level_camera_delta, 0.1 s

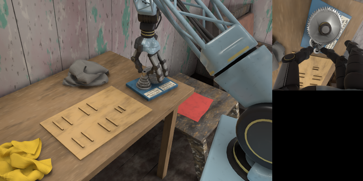R 71 612 1056, 1 100 -1, 86 -1 -51, 23, tips 0 -26 176, 30 95 176, 0 20 178, -30 95 176. Camera 1483, 3 57 82, 100 -5 0

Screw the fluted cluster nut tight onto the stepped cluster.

R500486500500500500505t500497499i500505498m500506499r500505498
